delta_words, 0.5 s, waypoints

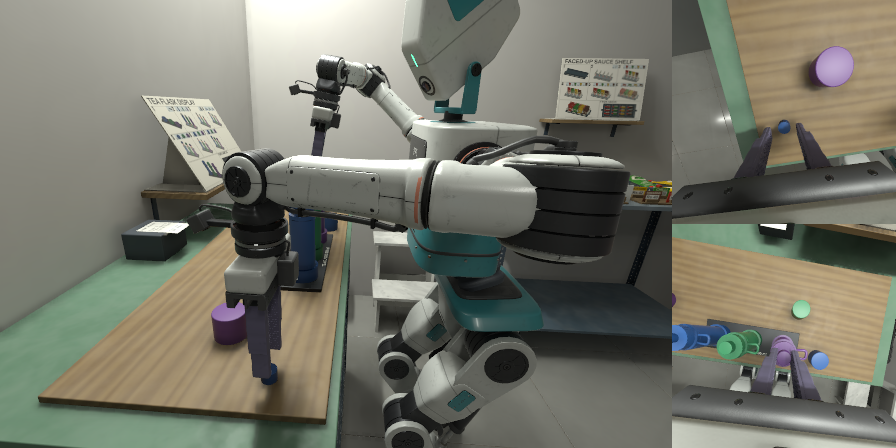R -57 164 902, -17 99 1, 5 0 100, 24. L -92 337 382, 0 100 0, 10 0 100, 45. Base. Camera 394, 1 33 94, 100 -2 0

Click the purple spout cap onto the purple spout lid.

R down 5 close 10 L right 0 B500500500
